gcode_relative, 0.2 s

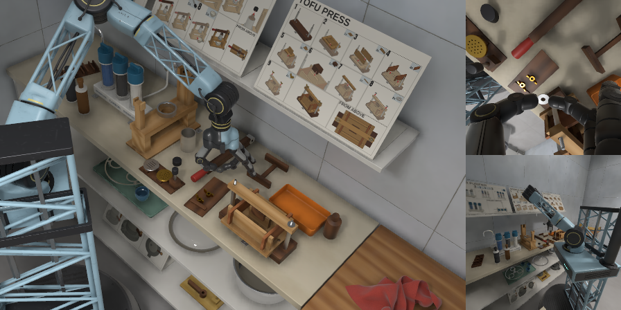R 72 -594 129, -9 -3 -100, -19 -98 4, 16, tips 0 -21 158, 30 113 167, 0 19 160, -30 106 170. Camera -1097 -153 1422, 66 -27 -70, -30 -95 9

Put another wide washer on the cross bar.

G91 G1 X-32.5 Y-9.3 Z27.4 A0.8 B0.5 C-2.2 S1.2
